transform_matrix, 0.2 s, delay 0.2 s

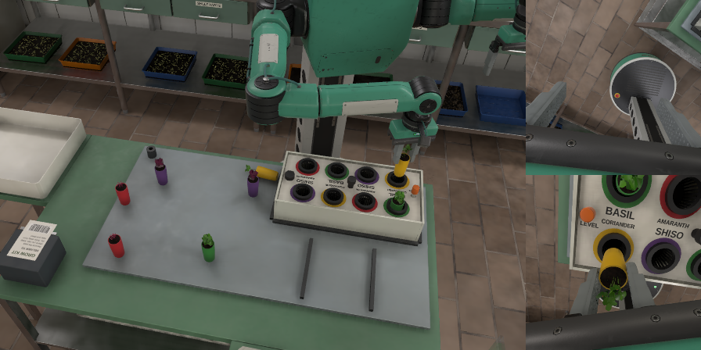R 531 25 177, -1 -1 -100, 0 -100 1, 32. L 398 332 338, 0 0 -100, 0 -100 0, 110. Base. Camera 1403 -511 1110, -68 12 -73, 17 99 1
right matrix: 1.000 -0.002 -0.007 0.531 -0.002 -1.000 -0.008 0.025 -0.007 0.008 -1.000 0.177; gripper: 0.032
left matrix: 1.000 0.001 -0.001 0.398 0.001 -1.000 0.000 0.332 -0.001 0.000 -1.000 0.338; gripper: 0.110
base: 0.000 0.000 0.000

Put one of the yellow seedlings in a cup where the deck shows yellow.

right matrix: 1.000 -0.002 -0.005 0.531 -0.002 -1.000 -0.004 0.025 -0.005 0.004 -1.000 0.173; gripper: 0.029
